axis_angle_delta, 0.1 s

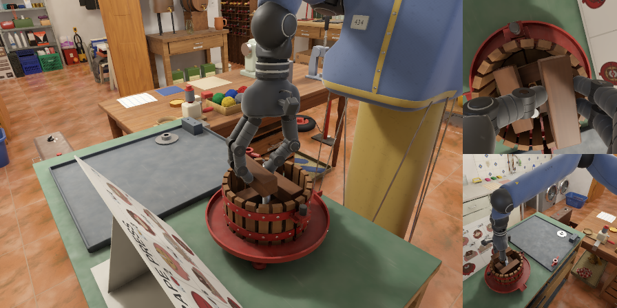R 752 177 192, 10 9 -99, 93 -36 6, 32, tips 0 -2 172, 15 48 178, -15 56 178. Base. Camera 1109 562 520, -50 -71 -49, -81 59 -4

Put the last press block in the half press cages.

position: -0.1 0.0 -0.1; rotation: 0.30 -0.90 0.31 0.8; gripper: 1.7; thumb: 0.0 0.8 -0.4; index: 0.0 -0.6 0.0; middle: 0.0 -0.6 0.0
base: 0.0 0.0 0.0
